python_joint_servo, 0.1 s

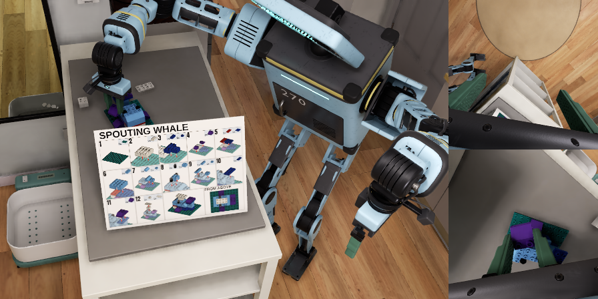R joints -27 115 50 89 105 -85 7, 500 -479 149, 0 0 -100, 19 -98 0, 30. L joints 151 34 -106 45 107 -114 -86, 583 396 380, 0 0 -100, 100 -10 0, 110. Torso joints 414. Base. Camera 1278 475 1296, -56 -37 -74, -61 79 6
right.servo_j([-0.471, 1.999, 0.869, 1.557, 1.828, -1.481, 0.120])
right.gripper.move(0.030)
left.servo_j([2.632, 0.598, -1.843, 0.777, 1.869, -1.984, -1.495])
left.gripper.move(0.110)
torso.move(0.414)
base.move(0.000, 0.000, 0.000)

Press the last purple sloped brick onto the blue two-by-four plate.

right.servo_j([-0.373, 1.862, 0.836, 1.619, 1.767, -1.566, 0.272])
right.gripper.move(0.000)
left.servo_j([2.631, 0.598, -1.843, 0.778, 1.869, -1.983, -1.494])
